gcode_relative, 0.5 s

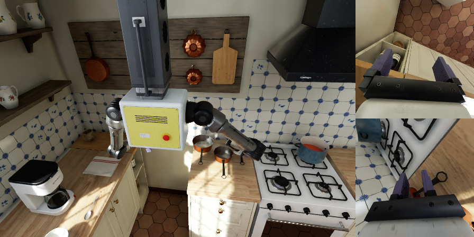R 360 -559 139, 17 -71 -68, -64 44 -63, 32. L 419 243 79, 6 -12 -99, -97 -24 -3, 94. Base. Camera -821 -275 1178, 83 17 -53, 17 -98 -5

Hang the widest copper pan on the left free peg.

T1 G91 G1 X44.4 Y13.8 Z1.7 A-1.0 B17.6 C26.3 S31.7
